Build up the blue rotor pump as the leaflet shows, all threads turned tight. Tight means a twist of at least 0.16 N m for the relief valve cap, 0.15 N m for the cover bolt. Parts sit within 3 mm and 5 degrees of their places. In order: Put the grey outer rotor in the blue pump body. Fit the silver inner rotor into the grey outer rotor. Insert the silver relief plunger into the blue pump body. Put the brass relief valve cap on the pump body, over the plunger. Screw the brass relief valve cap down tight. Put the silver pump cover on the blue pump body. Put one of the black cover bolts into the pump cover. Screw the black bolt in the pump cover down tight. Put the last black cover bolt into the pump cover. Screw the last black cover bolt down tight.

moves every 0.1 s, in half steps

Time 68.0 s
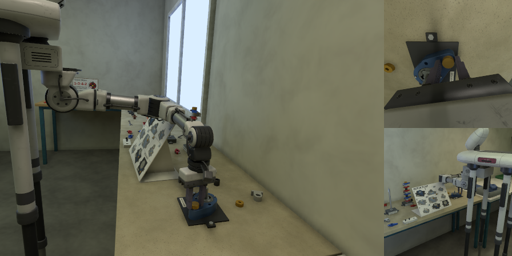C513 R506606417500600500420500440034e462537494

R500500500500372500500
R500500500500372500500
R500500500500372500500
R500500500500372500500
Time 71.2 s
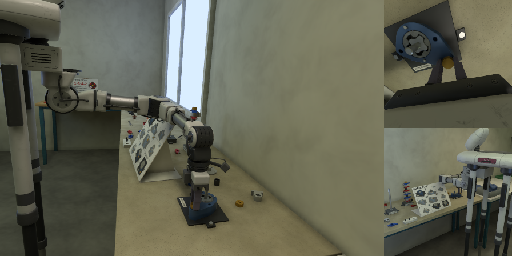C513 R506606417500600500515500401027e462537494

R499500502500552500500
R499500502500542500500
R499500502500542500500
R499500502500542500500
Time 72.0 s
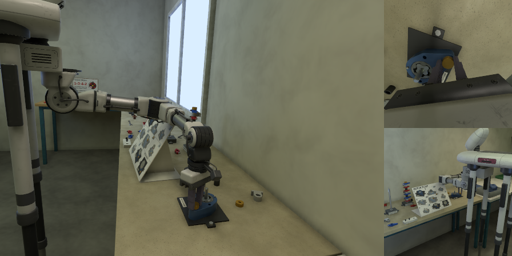C513 R506606417500600500427500431027e462539494

R501500503500628500500
R501500503500628500500
R501500503502628501500
R501500503502628501500
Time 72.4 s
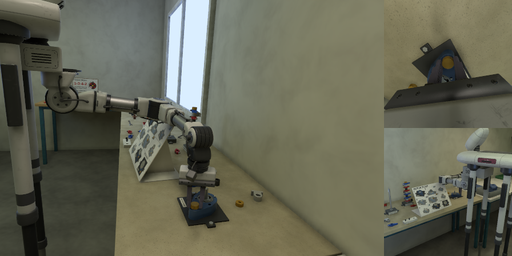C513 R506606417500600500401500512027e462540494

R501500503500628500500
R501500503500626500500
R503500504500626500500
R503500504500628500500
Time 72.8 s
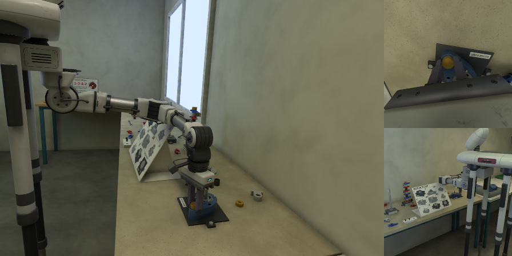C513 R506606417500600500446500584027e462541494

R503500504500628500500
R504500502501628498500
R504500502501608498500
R504500502500576500500
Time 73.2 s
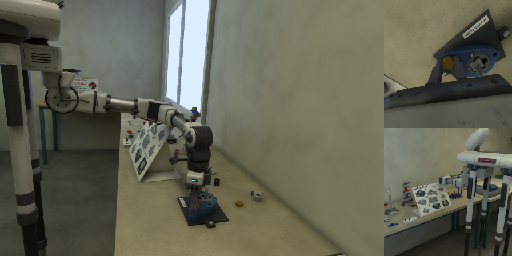C513 R506606417500600500522500598027e462541495

R504500502500550500500
R502500501500542500500
R502500501500542500500
R502500501500542500500
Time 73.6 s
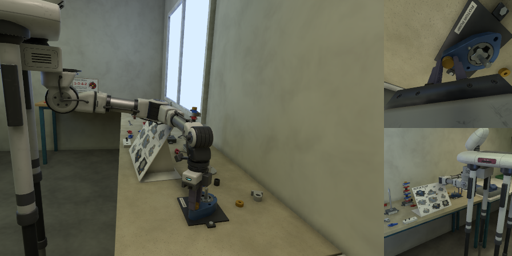C513 R506606417500600500550500586027e462541495

R502500501500532500500
hold
hold
R502500501498500499510
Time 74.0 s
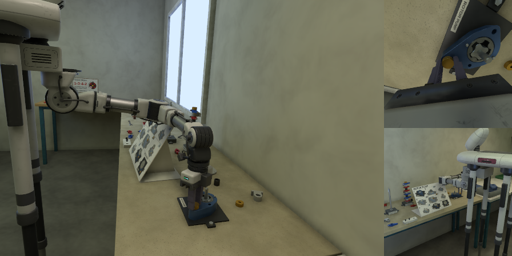C513 R506606417500600500559500580027e462541495

R502500501498500499507
hold
hold
hold
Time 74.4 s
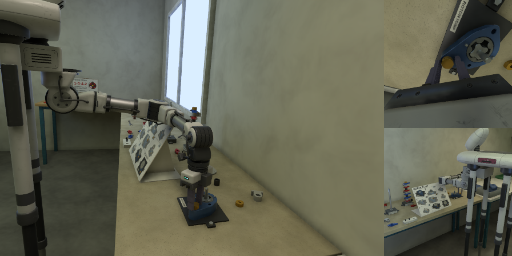C513 R506606417500600499560500580034e461541495

hold
hold
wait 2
Re505466496
Re508430493
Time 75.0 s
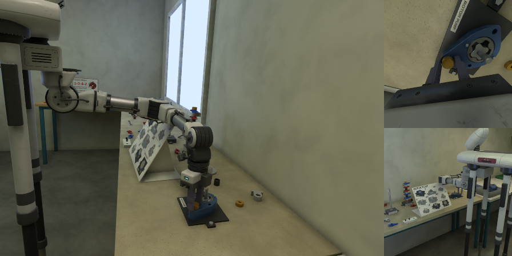C513 R506606417500600499559501580034e462540495

hold
R500500500
R503498499500500500500e503408477
Re502378465
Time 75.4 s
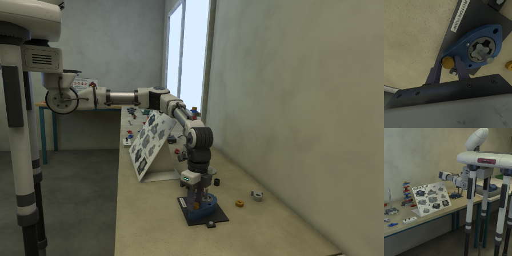C513 R507607417500600500560500580034e463528493

R504494502e499390463
Re497432467
hold
hold
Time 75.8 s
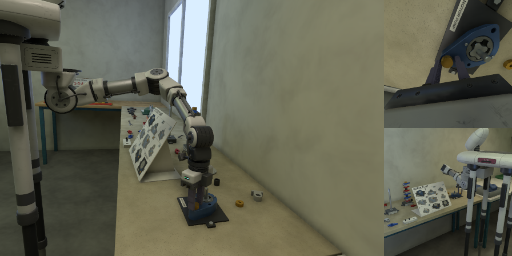C513 R507606417500600500560500580034e462510486

hold
R500500500
hold
hold
R500500500500472500500
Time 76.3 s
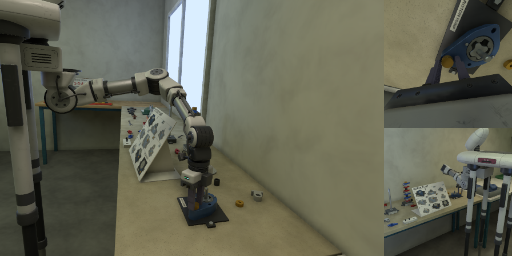C513 R506606417500600500559500581034e462510486

R500500500500428500500e498484490
R500500500500394500500
R500498500500382500500e499494497
R498500499500382500500
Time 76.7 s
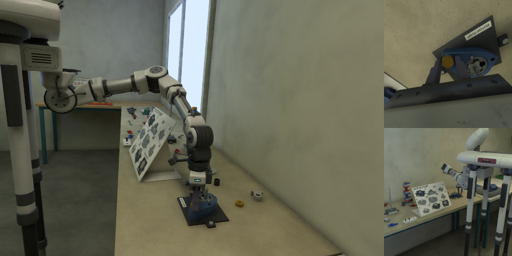C513 R506606417500600500492500600034e462508485

R500500500500382500500
R500500500500382500500e500500500
R500498500500382500500
R498500499500382500500
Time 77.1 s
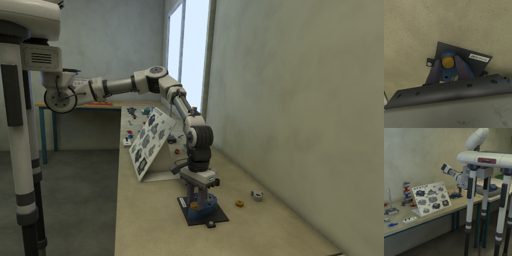C513 R506606417500600500422500563034e462509485

R500500500500382500500e501502498
R500500500500382500500
R500500500500382500500
R500500500500382500500e501500498
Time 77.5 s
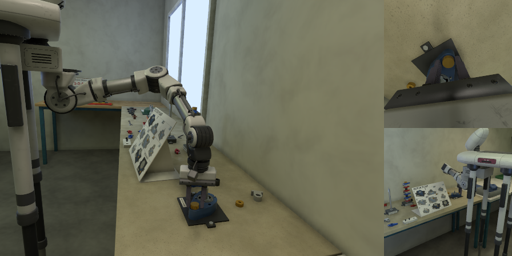C513 R506606417500600501401500487034e462508485

R500500500500382500500
R500500500500380500500
R500500500500380500500
R498500499500382500500e501504503
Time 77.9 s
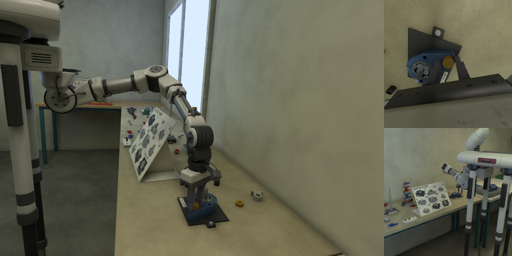C513 R506606417500600500442500419034e462508484

R500500500500382500500
R500500500500382500500
R500500500500382500500e499502502
R500500500498410499500
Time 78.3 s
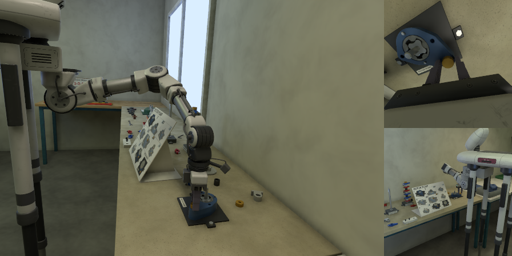C513 R506606417499600500518500402034e462508485

R500500500498454499500
hold
hold
R500502500500500500466
hold
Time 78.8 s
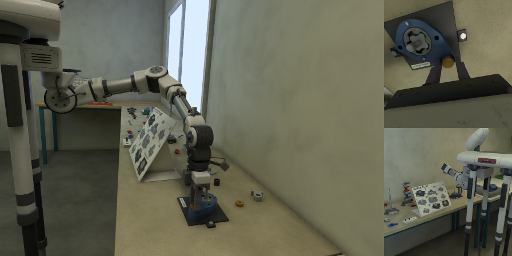C513 R506606417500600500529500404034e462508485

hold
hold
hold
hold
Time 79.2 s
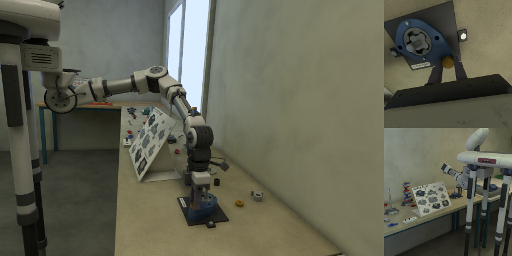C513 R506606417500600500529500404027e462508485

hold
R500500500500530500500
R500500500500576500500e504516506
R500500500502610501500e503518508
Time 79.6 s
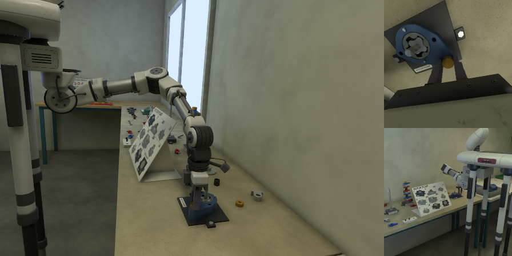C513 R506606417500600500507500400027e462510486

R500500500502622501500e503520508
R500500500500622500500e503520508
R500500500500622500500
R500500500500624500500e501516507
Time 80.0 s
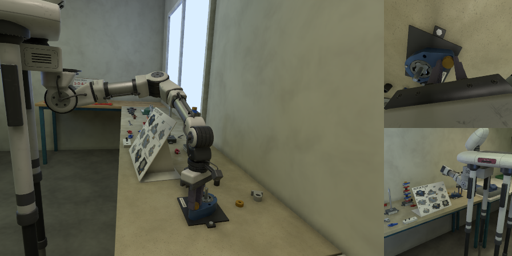C513 R506606417500600500431500428027e463514488

R500500500500624500500
R499500502500624500500e501514507
R501500503500622500500
R501500503500604500500e501508503
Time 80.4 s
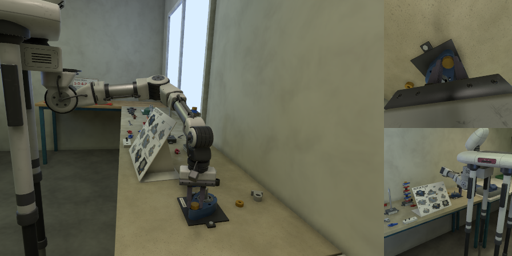C513 R506606417500600500400500504027e463517489

R502500501500572500500
R502500501501542498500
R502500501501524498500
R502500501500516500500
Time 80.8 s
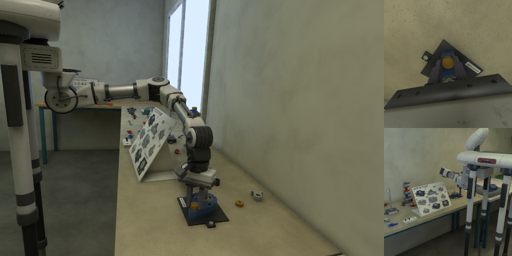C513 R506606417500600500409500540027e463518490

R502500501500512500500
R502500501501512498500
R502500501501512498500
R502500501500518500500
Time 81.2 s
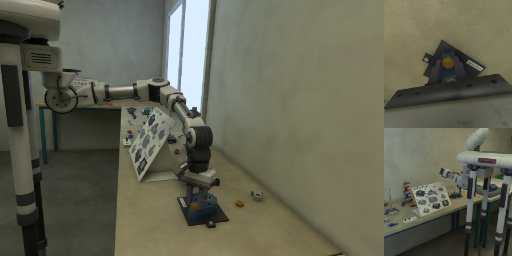C513 R506606417500600500413500549027e463519490

R502500501500528500500e500498500
R502500501500536500500
R502500501501540498500
R502500501501540498500
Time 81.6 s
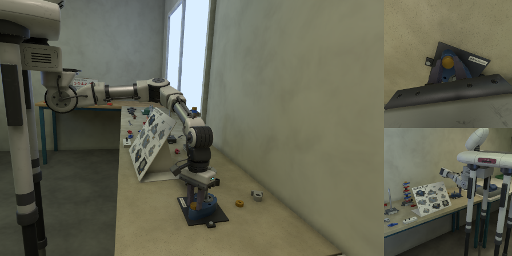C513 R506606417500600500426500567027e463520490

R502500501500538500500e500500500
R502500501500532500500
R502500501500524500500
R500500500500496500500
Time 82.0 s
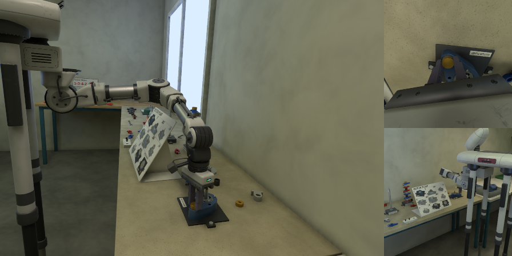C513 R506606417500600500442500582027e463520491

hold
hold
hold
hold
R500500500500510500500
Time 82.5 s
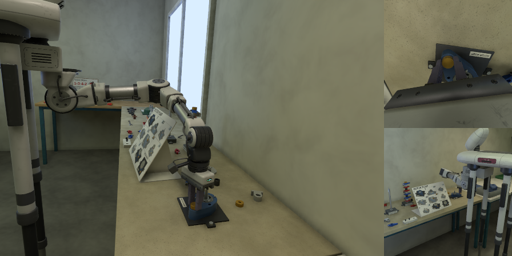C513 R506606417500600500439500579027e463520491

R500500500500522500500
R500500500500528500500
R500500500500528500500e500500500
R500500500500518500500
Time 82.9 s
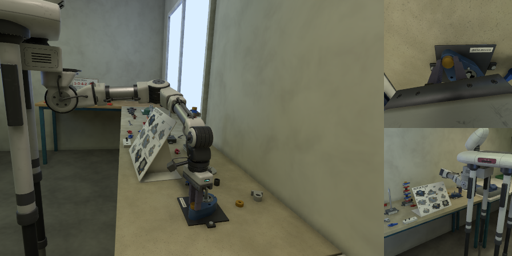C513 R506606417500600500453500588027e463521491

hold
hold
R500500500500502500525
hold
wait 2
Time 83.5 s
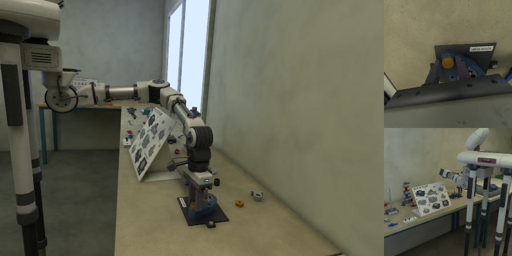C513 R506606417500600500454500589043e463521491

hold
hold
R500498500
R498484499
R498466499
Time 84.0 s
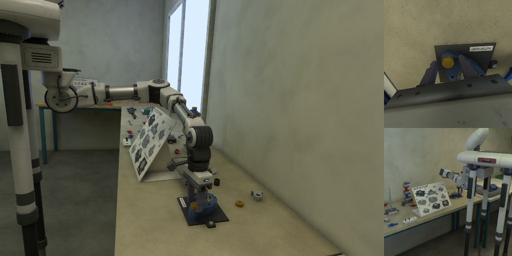C513 R506605417500600500455500589052e463520491

R500454500e495470502
R499452502
R500450500
R500450500
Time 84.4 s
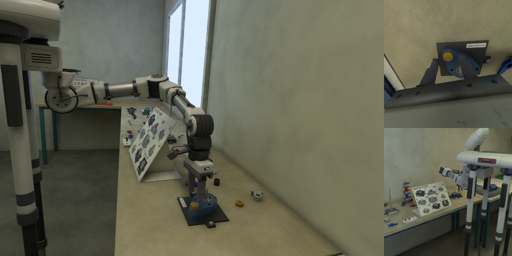C513 R506596417500600500455500589052e462515492

R500452500
R500452500e495476502
R500458500e496478500
R501464498e496480500
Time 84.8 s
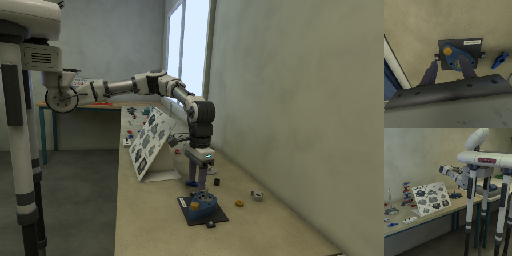C513 R506586417500600500455500589052e460510492

R498480499e497490501
Re497494501
hold
hold
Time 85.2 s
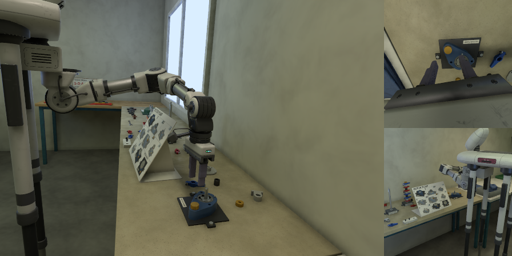C513 R506584417500600500454500589052e460509492

hold
R505502507499498502500
R521514538499490502500e494498517
R548532596500474504500e484498541
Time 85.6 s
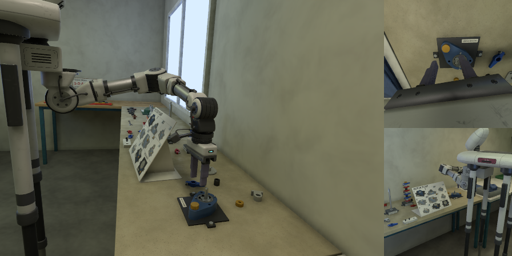C513 R508585422499600500451500587052e460509493

R576548669499454506500e473500567
R587560735497438505500e460502587
R578564787499428502500e448500597
R554558808501428498500e439500597
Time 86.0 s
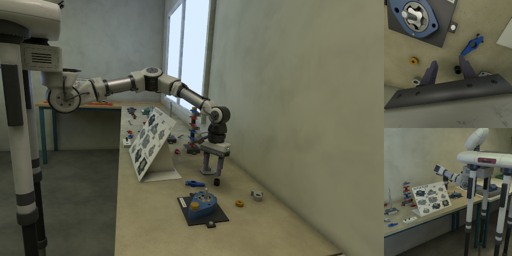C513 R522596462496600498423498564052e452509509

R527544795503434495500e441500584
R504530742505448494500e449498564
R493516663505466496500e467496539
R495506576504484497500
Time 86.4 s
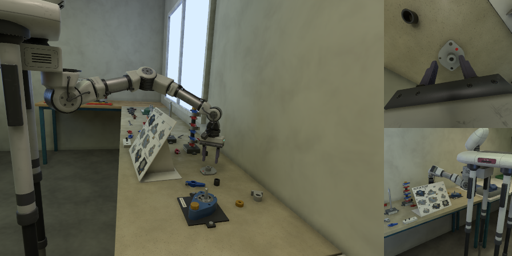C513 R524603513500600499404500529052e442509523

hold
hold
hold
hold
hold
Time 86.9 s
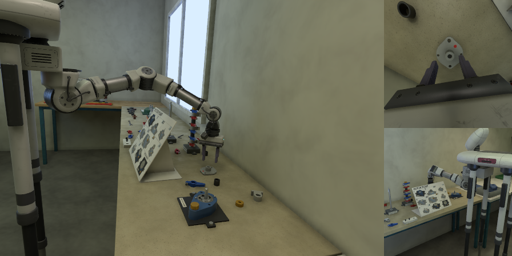C513 R524603513500600500404500529052e442509523

hold
hold
R496516503e497518510
R493534505e494532517
R493550505
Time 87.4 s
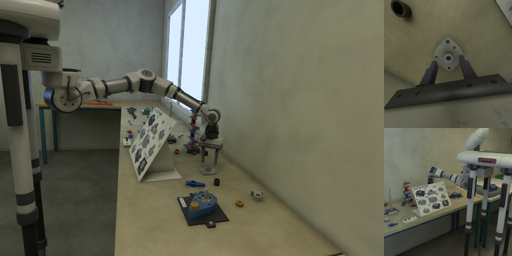C513 R523607514500600500404500529052e441512525

R499550502
R500540500
R499526502
R499512502
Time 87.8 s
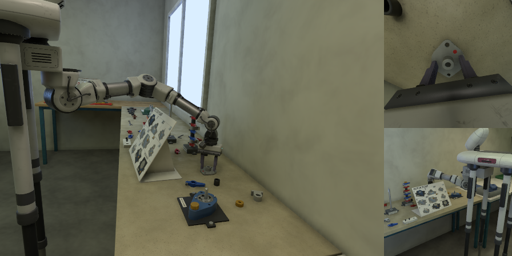C513 R523614514500600500404500529052e442518525

R500504500
hold
hold
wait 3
R501500503
